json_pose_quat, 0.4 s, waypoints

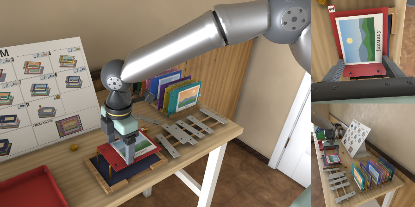R 511 416 48, 0 0 -100, -100 0 0, 87. Camera 51 685 536, 65 -54 -53, -61 -79 6
{"arm": {"position": [0.511, 0.416, 0.048], "rotation": [0.001, 0.706, -0.708, 0.002], "gripper": 0.087}}

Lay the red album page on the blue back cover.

{"arm": {"position": [0.499, 0.437, 0.092], "rotation": [0.001, 0.703, -0.709, 0.059], "gripper": 0.077}}
